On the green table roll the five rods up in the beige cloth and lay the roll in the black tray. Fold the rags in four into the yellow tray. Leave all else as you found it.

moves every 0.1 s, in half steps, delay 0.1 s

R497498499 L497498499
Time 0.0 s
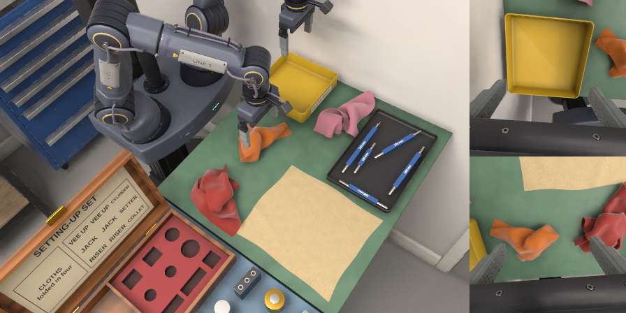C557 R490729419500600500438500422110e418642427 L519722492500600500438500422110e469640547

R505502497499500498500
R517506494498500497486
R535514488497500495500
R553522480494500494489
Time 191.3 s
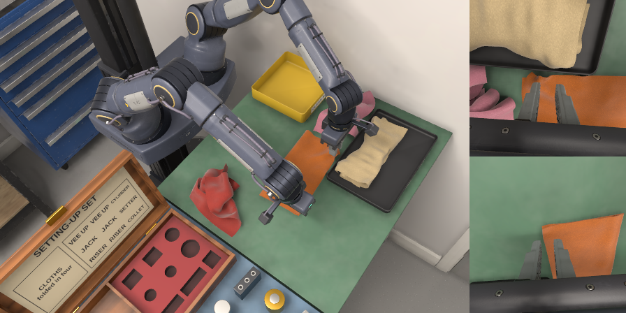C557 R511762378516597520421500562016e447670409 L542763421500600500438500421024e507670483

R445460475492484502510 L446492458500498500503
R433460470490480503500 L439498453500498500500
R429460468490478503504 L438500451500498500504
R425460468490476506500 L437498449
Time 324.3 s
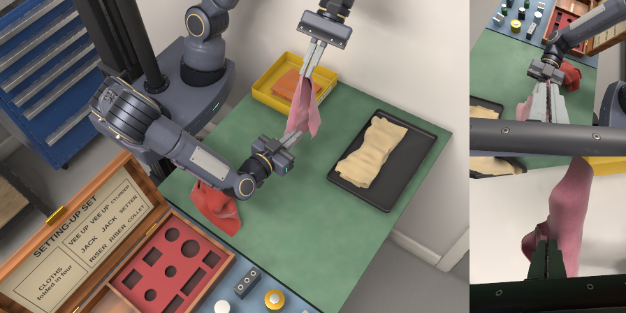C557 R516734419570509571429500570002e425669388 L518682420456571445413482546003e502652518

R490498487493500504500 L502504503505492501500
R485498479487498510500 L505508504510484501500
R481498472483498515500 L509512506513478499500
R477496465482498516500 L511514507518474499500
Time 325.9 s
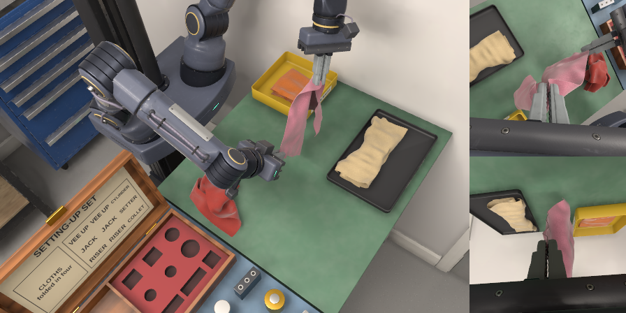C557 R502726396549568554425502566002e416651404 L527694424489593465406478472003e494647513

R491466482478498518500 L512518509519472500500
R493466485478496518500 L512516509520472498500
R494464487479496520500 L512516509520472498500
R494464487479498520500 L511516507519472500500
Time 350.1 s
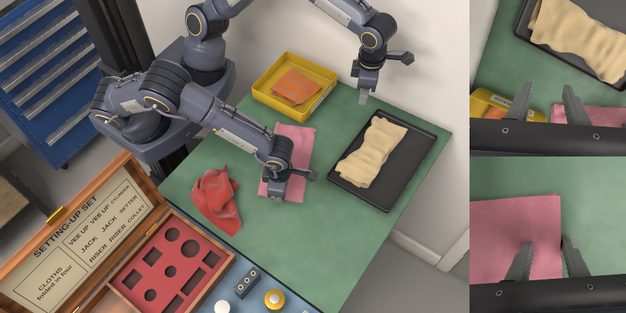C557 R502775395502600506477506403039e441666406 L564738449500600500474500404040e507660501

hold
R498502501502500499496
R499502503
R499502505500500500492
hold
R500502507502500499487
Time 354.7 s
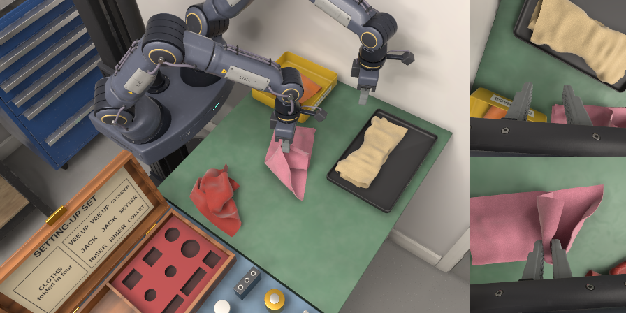C557 R508755422497599487477486404010e443656431 L564738450500600500474500404040e507660501

R507508543492500502500
R509512541492500502500
R509514541494500501500
R506518536496500500500
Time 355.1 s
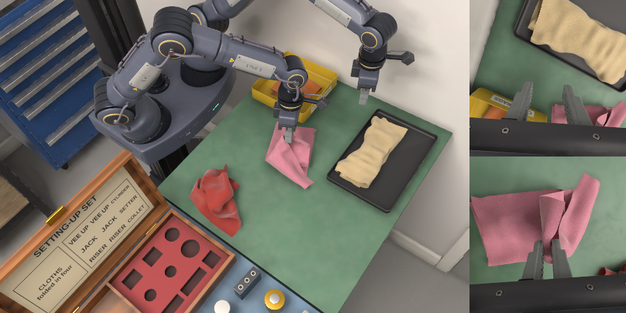C557 R510756430495598482477482404010e446658437 L564738450500600500474500404040e507660501

R505518535496498500500
R504520530496500500500
R505522527
R503522524497500499500
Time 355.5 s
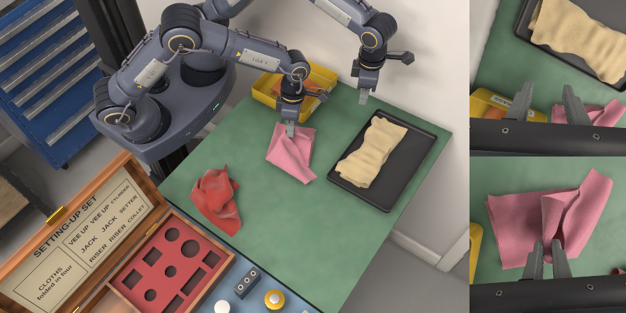C557 R512760437495598479477478405010e449661443 L564738450500600500474500404040e507660501

R503520524
R501514518497500499500
R500510512
hold
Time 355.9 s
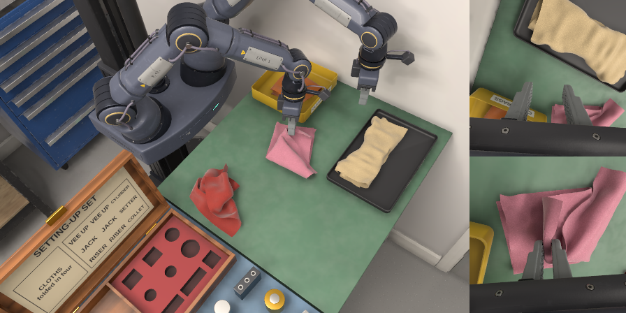C557 R513765442495597477477476406010e452663447 L564738450500600500474500404040e507660501

R498500501
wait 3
R497502502
R499506505502500499500
R499512510506500499500
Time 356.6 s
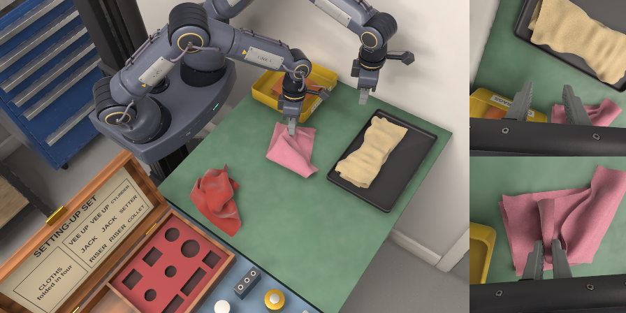C557 R513766443495597477477476406010e452664447 L564738450500600500474500404040e507660501

R501516513508500498500
R501520513511500498500
R501520513512500497500
R500516512514500496500
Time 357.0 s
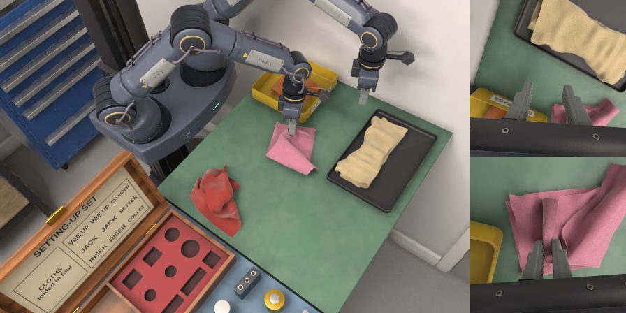C557 R514769445496598482477481405010e453665446 L564738450500600500474500404040e507660501

R499514510513500494500
R499510505511500496500
R499506505508500498508
R500502504504500500500
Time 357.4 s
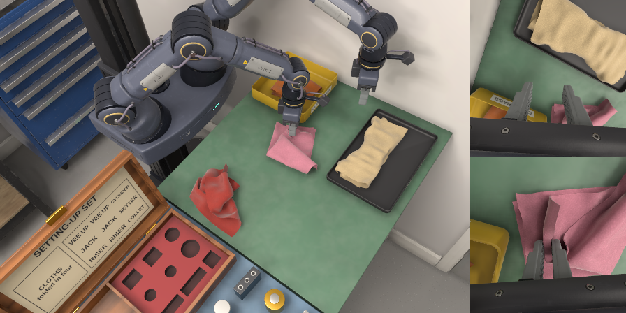C557 R514772447498600490477490403010e454666442 L564738450500600500474500404040e507660501

R499500503503500501510
R498500504
R498498504502500499500
R498498504
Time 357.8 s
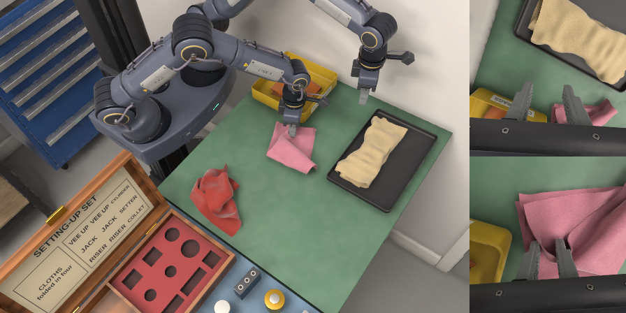C557 R515773448498600493476492403020e454666441 L564738450500600500474500404040e507660501

R498498504502500499503
hold
R498498504502500499500
hold
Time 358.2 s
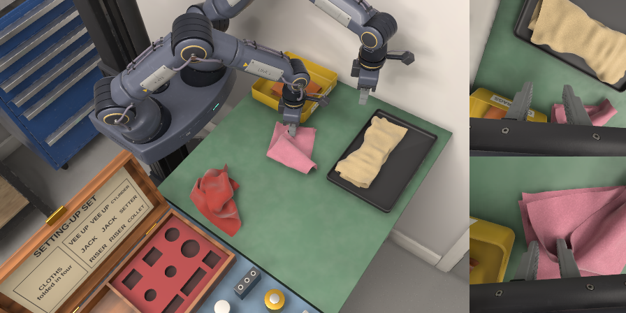C557 R515773449499600494476494403023e454666441 L564738450500600500474500404040e507660501

R499498503502500499507
hold
hold
hold
R494498501
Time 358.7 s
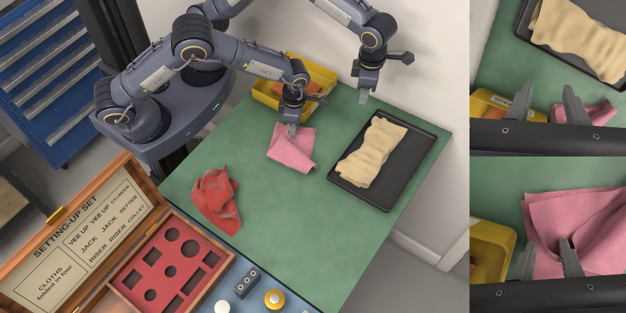C557 R515773449499600495476495403030e454666441 L564738450500600500474500404040e507660501

R492498502
R489498504
R486498504
R484498505
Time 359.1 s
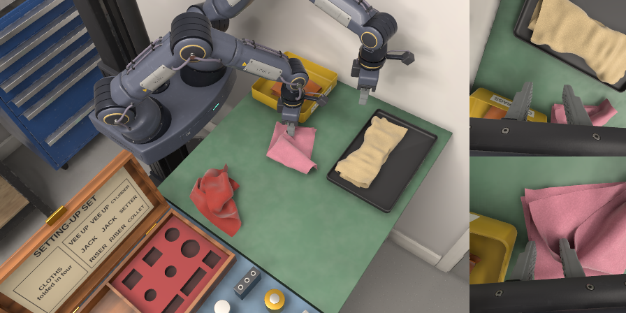C557 R513773450499600495476495403030e453665441 L564738450500600500474500404040e507660501

R483498506
R483496506
R481496504
R483498506
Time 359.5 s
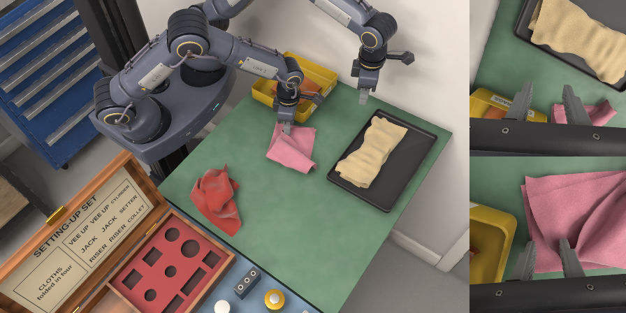C557 R510772451499600495476495403030e452664442 L564738450500600500474500404040e507660501

R484498505500500500496
R488498503
R489498502
R494498501
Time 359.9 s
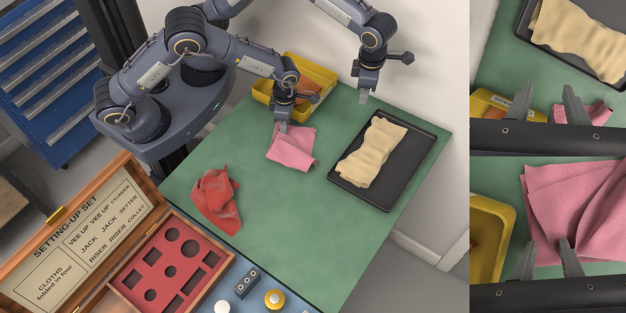C557 R508772452499600495476495403026e451662442 L564738450500600500474500404040e507660501

hold
hold
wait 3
R495496503
R494494506
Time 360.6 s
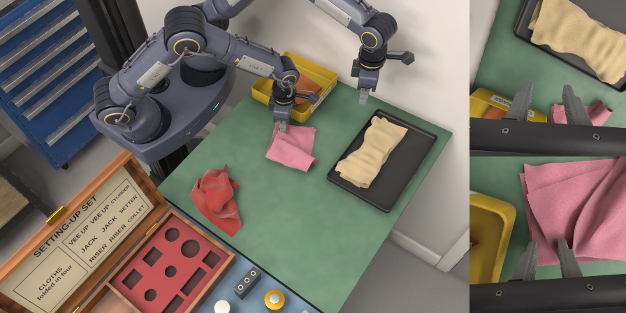C557 R508772452499600495476495403026e451662442 L564738450500600500474500404040e507660501

R494488509
R495482510
R495472510
R497466507
